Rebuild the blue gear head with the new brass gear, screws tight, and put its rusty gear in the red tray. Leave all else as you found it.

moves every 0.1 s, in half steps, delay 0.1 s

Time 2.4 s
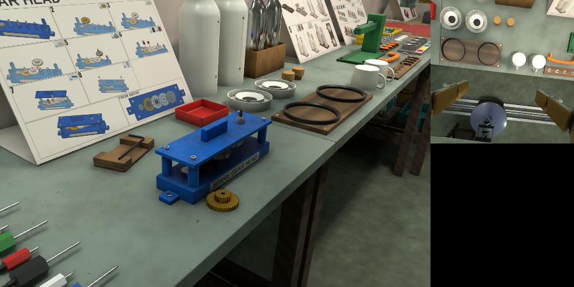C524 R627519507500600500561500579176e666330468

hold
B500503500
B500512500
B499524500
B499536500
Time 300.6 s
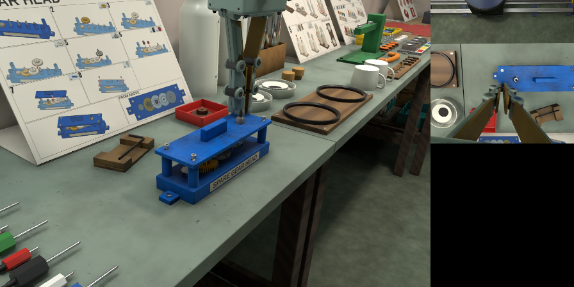C524 R515558426499600500429500429007e573374399

R500500500
R500500500500506500500
R500500500499534498500
R500500500499564498500
R500500500500578500500
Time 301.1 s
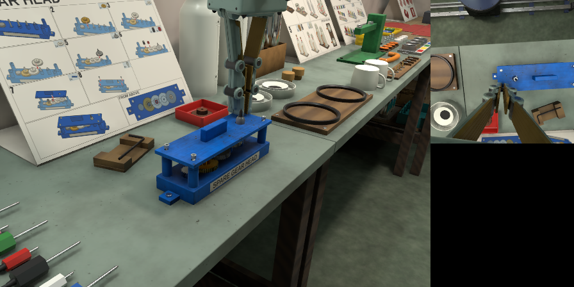C524 R515558426500600500418500443007e573375399

R500500500501582502500
R500500500500582500500
R500500500500582500500
R500500500500580500500
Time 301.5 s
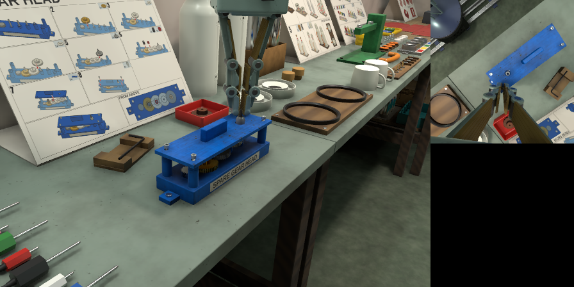C524 R515558426500600500400500501007e573375399

R500500500500580500500
R500500500499580498500
R500500500500580500500
R500500500500580500500
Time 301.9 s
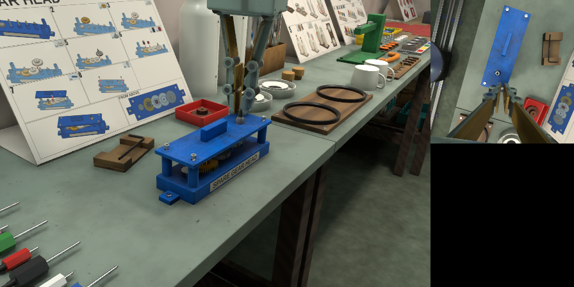C524 R515558426500600500418500558007e573375399

R500500500500582500500
R500500500500582500500
R500500500500580500500
R500500500498580501500
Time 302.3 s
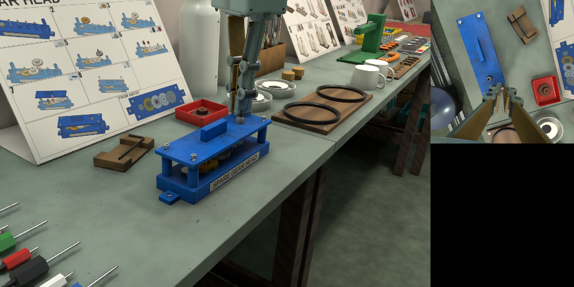C524 R515558426500600500467500594007e573375398

R500500500498580501500
R500500500500580500500
R500500500502580499500
R500500500500580500500
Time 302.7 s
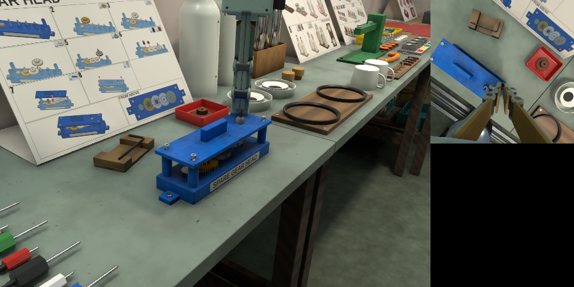C524 R515558426500600500527500596007e573375398

R500500500498582501500
R498500501498582501500
R498500501499580498500
R498500501499580498500
